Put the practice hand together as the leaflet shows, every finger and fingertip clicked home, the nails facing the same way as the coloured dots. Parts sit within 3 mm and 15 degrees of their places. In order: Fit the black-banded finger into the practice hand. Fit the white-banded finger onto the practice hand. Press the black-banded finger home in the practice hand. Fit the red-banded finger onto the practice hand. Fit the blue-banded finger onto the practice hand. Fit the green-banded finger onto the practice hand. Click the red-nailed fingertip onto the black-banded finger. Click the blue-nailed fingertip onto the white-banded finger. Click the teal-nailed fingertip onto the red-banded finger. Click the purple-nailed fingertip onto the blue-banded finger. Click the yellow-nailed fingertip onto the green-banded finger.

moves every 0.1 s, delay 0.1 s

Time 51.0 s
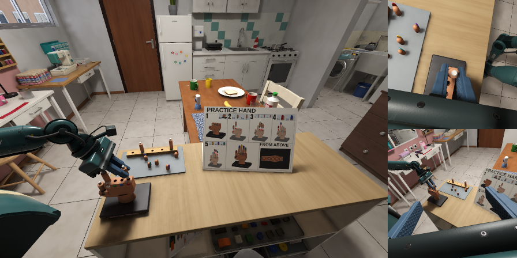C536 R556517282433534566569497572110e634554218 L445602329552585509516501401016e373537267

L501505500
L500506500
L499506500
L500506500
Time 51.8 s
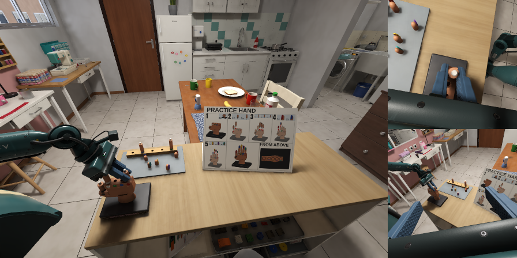C536 R556517282433534566569497572110e634554218 L445607329552585509515501401016e373537268

L500505500
L500507500
L500509500
L500511500
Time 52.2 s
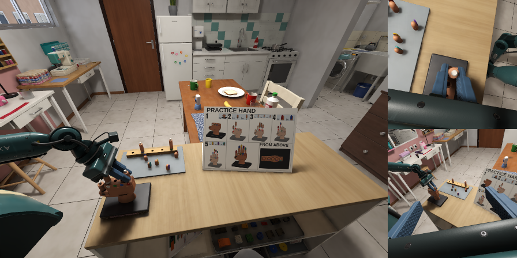C536 R556517282433534566569497572110e634554219 L445608329552585509516501401016e373538269

L500500500500500500500
hold
hold
hold
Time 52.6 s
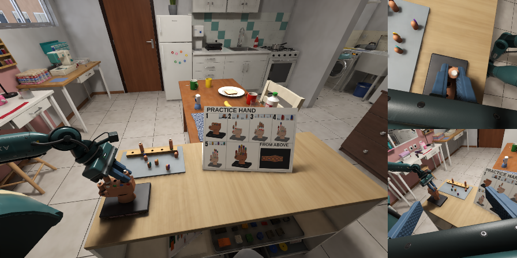C536 R556517282433534566569497572110e634554218 L445608329552585509516501401016e373537268

hold
hold
L500499500500500500500
hold
L500498500
hold
hold
L500500500
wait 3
